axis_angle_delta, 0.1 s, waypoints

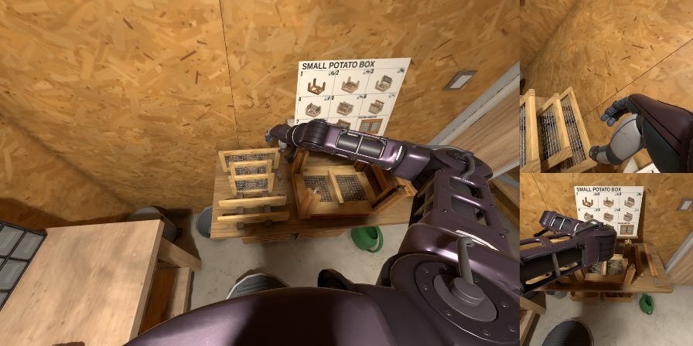R 542 -150 307, 29 4 -95, 82 51 27, 40, tips 13 13 105, 20 66 105, 5 66 105, -8 34 55, -18 33 50. Base. Head -11 54. Camera 121 -10 753, 57 -12 -81, -20 -98 0

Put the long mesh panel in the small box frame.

position: 0.1 -0.2 -0.1; rotation: 0.96 0.26 0.13 0.2; gripper: 4.0; thumb: 0.0 -0.1 0.0; middle: 0.0 0.0 0.0; ring: 0.0 0.0 0.0; little: 0.0 0.0 0.0
base: 0.0 0.3 -0.1
